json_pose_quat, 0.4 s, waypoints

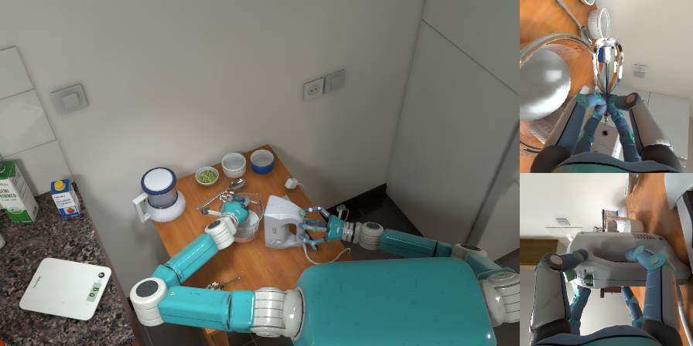R 467 154 113, 28 96 1, -67 20 -71, 71, tips 0 -42 123, 43 0 123, 0 43 123, -44 0 123. L 533 348 159, 87 -31 -39, 50 59 64, 0, tips 0 6 121, 6 0 121, 0 -6 122, -7 0 122. Base. Camera -574 288 1561, 66 0 -75, -4 -100 -3
{"right": {"position": [0.467, 0.154, 0.113], "rotation": [0.689, -0.607, 0.356, 0.173], "gripper": 0.071, "thumb": [0.000, -0.042, 0.123], "index": [0.043, 0.000, 0.123], "middle": [0.000, 0.043, 0.123], "ring": [-0.044, 0.000, 0.123]}, "left": {"position": [0.533, 0.348, 0.159], "rotation": [0.539, 0.439, 0.709, 0.116], "gripper": 0.000, "thumb": [0.000, 0.006, 0.121], "index": [0.006, 0.000, 0.121], "middle": [0.000, -0.006, 0.122], "ring": [-0.007, 0.000, 0.122]}, "base": [0.000, 0.000, 0.000]}

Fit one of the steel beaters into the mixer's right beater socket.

{"right": {"gripper": 0.057, "thumb": [0.000, -0.034, 0.123], "index": [0.035, 0.000, 0.123], "middle": [0.000, 0.035, 0.123], "ring": [-0.045, 0.000, 0.123]}, "left": {"position": [0.535, 0.341, 0.157], "thumb": [0.000, -0.018, 0.101], "index": [-0.027, 0.000, 0.088], "middle": [0.000, 0.029, 0.086], "ring": [0.027, 0.000, 0.087]}}
